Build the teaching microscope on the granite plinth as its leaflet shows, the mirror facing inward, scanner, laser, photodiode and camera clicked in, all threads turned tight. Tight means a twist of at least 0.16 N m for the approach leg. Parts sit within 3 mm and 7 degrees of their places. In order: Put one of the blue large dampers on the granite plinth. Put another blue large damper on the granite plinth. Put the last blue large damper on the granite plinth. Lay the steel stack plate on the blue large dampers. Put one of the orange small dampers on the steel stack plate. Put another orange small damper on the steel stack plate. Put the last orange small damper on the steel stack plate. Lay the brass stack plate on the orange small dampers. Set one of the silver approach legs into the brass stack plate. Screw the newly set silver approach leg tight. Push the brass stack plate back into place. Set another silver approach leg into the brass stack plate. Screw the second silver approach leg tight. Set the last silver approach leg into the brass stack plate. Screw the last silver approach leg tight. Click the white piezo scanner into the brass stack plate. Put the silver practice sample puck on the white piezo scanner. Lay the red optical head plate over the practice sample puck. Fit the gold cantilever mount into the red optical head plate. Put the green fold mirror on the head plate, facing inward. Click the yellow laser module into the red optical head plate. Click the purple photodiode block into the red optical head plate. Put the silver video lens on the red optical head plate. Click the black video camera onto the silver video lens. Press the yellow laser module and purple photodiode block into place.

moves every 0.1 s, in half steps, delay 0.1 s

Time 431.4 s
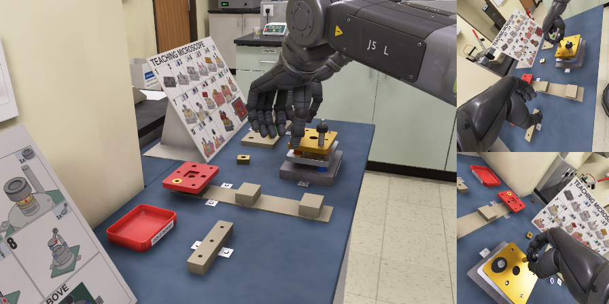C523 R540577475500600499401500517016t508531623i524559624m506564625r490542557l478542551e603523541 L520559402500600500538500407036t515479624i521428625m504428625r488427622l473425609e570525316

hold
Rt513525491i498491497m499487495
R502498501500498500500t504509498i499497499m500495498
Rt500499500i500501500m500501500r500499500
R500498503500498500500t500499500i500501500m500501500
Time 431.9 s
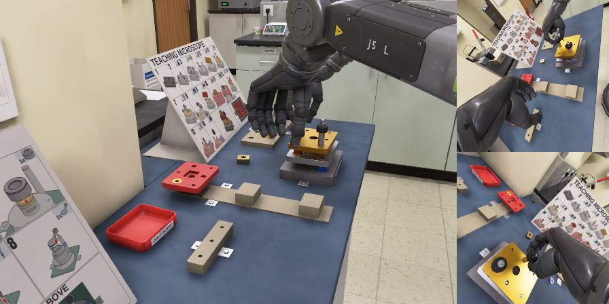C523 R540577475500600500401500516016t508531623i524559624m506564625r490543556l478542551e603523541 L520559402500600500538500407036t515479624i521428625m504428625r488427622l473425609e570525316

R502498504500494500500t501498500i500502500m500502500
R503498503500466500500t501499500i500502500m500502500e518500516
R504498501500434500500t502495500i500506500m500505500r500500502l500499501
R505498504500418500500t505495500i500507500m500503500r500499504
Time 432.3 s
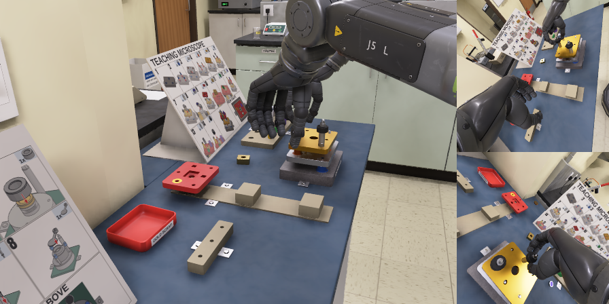C523 R540577475500600500400500505022t508527624i524562624m506566625r490542556l478542551e604523543 L520559402500600500538500407036t515479624i521428625m504428625r488427622l473425609e570525316

R505500504500420500500t506496500l500498505
R500496503499450502500t505500501i500503501r500499506l501499504
R500498500499480502500l501498504
Rr500500504l501499503
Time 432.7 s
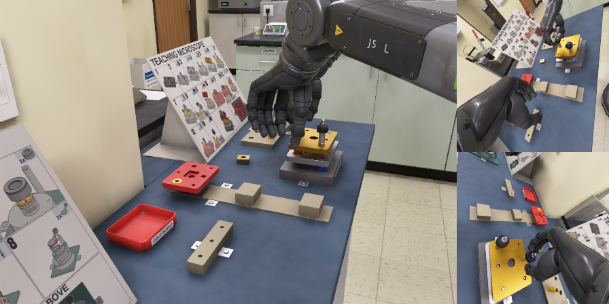C523 R540577476500600500410500456031t513523624i524568625m506569625r490540561l478540555e610527549 L520559402500600500538500407036t515479624i521428625m504428625r488427622l473425609e570524316

Ri499500500r500500502
Rt501504500i499497500m500498500r500500502l500500503
R504498501500504500500t501506500i500495500m500496500r500500502
Rt501506500i500495500m500496500
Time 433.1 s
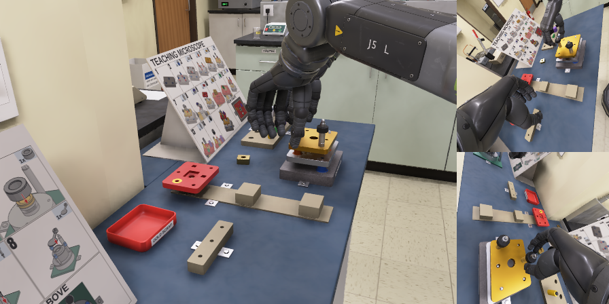C523 R540577475500600500411500454029t514525625i524568625m506569625r490540565l479539558e610527549 L520559402500600500538500407036t515479624i521428625m504428625r488427622l473425609e570524316

Rt500501500i500495500m500496500
R503498500500502500500i500495500m500496500
Ri500499500m500496500
Rt500502499i500499499m500501500
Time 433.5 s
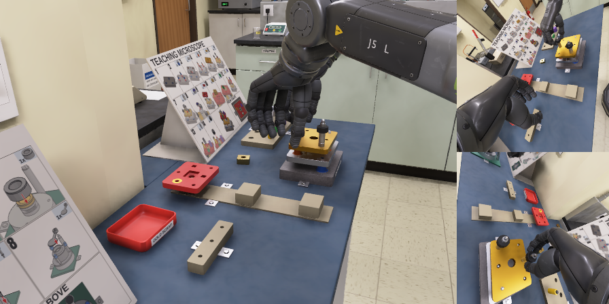C523 R540577475500600500410500456022t515527625i524563626m506565625r490540566l479539560e610527549 L520559402500600500538500407036t515479624i521428625m504428625r488427622l473425609e570524316

Rt502515496i499494498m500496498r500500499l500501499
Rt503527491i498488496m499490495r500500497l501500497
Ri498487496m499489495
R503496500499502502500r500500497l501501497
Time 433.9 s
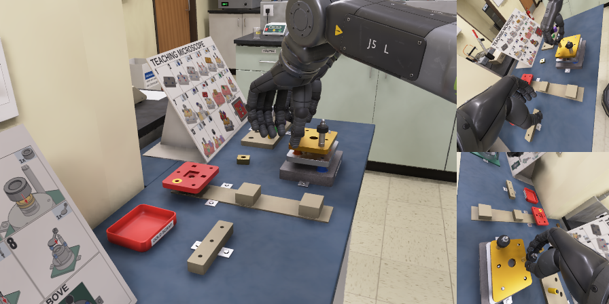C523 R540578475500600500410500456018t515530624i524562625m506564625r490540564l479539558e610527549 L520559402500600500538500407036t515479624i521428625m504428625r488427622l473425609e570524316

R502496501499512502500m500488496r500500497l501501497
R502496501500524500500t503525491m500488495r500500497e494484492
R502496501500530500500i498488496r500500497l500500498
R502496501500530500500t505528489i497487495m500486494r500500497l500500498
